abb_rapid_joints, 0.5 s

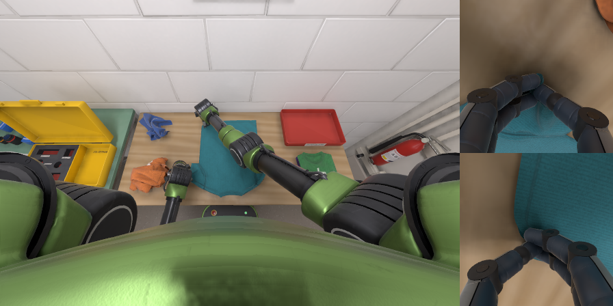R joints -34 43 35 -11 -39 -162, 653 156 22, 0 1 -100, -92 -39 0, 0, tips 0 -1 143, 12 -4 144, -12 3 147. L joints -9 -34 128 -26 -64 -137, 310 229 30, 0 0 -100, 87 48 0, 0, tips 0 6 145, 12 -5 146, -12 -5 146. Torso joints 657. Base. Head 0 66. Camera 93 3 839, 40 0 -91, 0 -100 0
T_ROB_R: MoveAbsJ [-34.3,43.5,34.8,-11.0,-38.9,-162.2], vmax, fine, tool0;
T_ROB_R: g_MoveTo 0.0;
T_ROB_R: Set_thumb [0.0,-0.6,143.1];
T_ROB_R: Set_index [11.5,-3.8,144.1];
T_ROB_R: Set_middle [-11.5,3.3,147.2];
T_ROB_L: MoveAbsJ [-9.2,-33.5,127.9,-26.4,-63.5,-136.5], vmax, fine, tool0;
T_ROB_L: g_MoveTo 0.0;
T_ROB_L: Set_thumb [0.0,5.7,145.2];
T_ROB_L: Set_index [11.5,-4.8,146.3];
T_ROB_L: Set_middle [-11.5,-5.1,145.5];
Set_torso [656.5];
Set_base [0.0,0.0,0.0];
Set_head [0.1,66.1];

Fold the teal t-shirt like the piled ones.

T_ROB_R: MoveAbsJ [-31.3,35.9,52.6,-5.4,-46.3,-161.9], vmax, fine, tool0;
T_ROB_R: Set_thumb [0.0,24.6,125.1];
T_ROB_R: Set_index [11.5,-21.8,132.1];
T_ROB_R: Set_middle [-11.5,-23.6,130.5];
T_ROB_L: MoveAbsJ [-20.3,-31.8,137.8,-24.5,-74.1,-141.7], vmax, fine, tool0;
T_ROB_L: Set_thumb [0.0,-24.8,124.2];
T_ROB_L: Set_index [11.5,19.4,132.1];
T_ROB_L: Set_middle [-11.5,17.9,132.3];
Set_base [-0.1,0.0,0.0];
